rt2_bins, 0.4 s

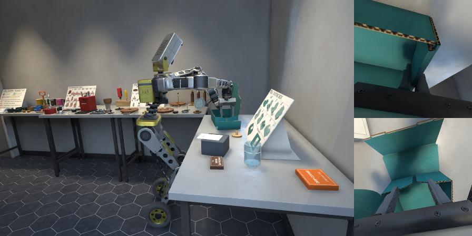R 494 -152 83, 1 1 -100, -100 -1 -1, 65. L 505 87 38, 43 1 -90, 0 100 1, 9. Base. Camera 221 -1571 418, -5 97 -23, 100 4 -6

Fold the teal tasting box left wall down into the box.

0 130 128 133 128 126 128 103 130 127 131 129 140 128 255 128 128 128
